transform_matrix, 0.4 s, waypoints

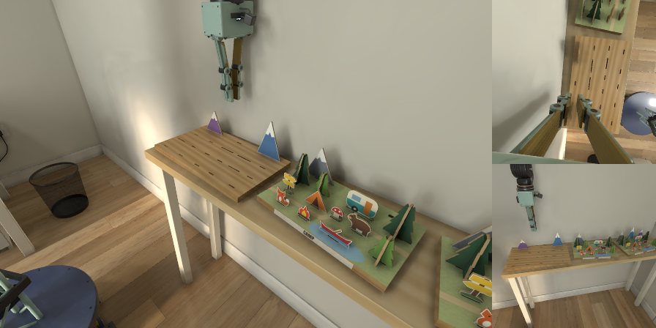R 636 521 948, 2 2 -100, -53 -85 -3, 16. Camera 844 -232 1184, -18 82 -54, 98 21 0
matrix: 0.846 -0.533 0.022 0.636 -0.534 -0.846 0.016 0.521 0.010 -0.026 -1.000 0.948; gripper: 0.016

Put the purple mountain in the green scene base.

matrix: 0.855 -0.518 0.013 0.559 -0.519 -0.855 0.020 0.567 0.001 -0.024 -1.000 0.921
